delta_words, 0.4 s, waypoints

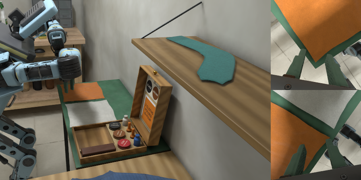R -350 718 1416, -1 100 1, -47 1 -88, 40. L -426 717 1620, 16 98 -8, -47 1 -89, 40. Base. Camera 799, 3 44 90, 100 -6 0

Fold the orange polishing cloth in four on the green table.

R left 3 down 22 near 3 tipaway 4 cw 24 tipleft 4 L left 4 down 22 away 4 cw 25 B500500500
